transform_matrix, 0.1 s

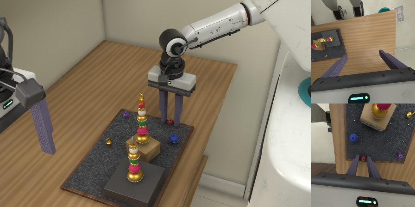R 422 -349 28, 0 0 -100, 100 -6 0, 32. L 497 148 267, 0 0 -100, 0 100 0, 128. Base. Camera 147 403 692, 32 -73 -60, -92 -39 -1
right matrix: 0.061 0.998 0.003 0.422 0.998 -0.061 0.000 -0.349 0.000 0.003 -1.000 0.028; gripper: 0.032
left matrix: -1.000 -0.002 0.000 0.497 -0.002 1.000 0.000 0.148 0.000 0.000 -1.000 0.267; gripper: 0.128
base: 0.000 0.000 0.000

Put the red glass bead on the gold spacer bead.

right matrix: 0.061 0.998 0.004 0.423 0.998 -0.061 0.000 -0.349 0.001 0.004 -1.000 0.024; gripper: 0.014
left matrix: -1.000 -0.002 0.000 0.497 -0.002 1.000 0.000 0.147 0.000 0.000 -1.000 0.267
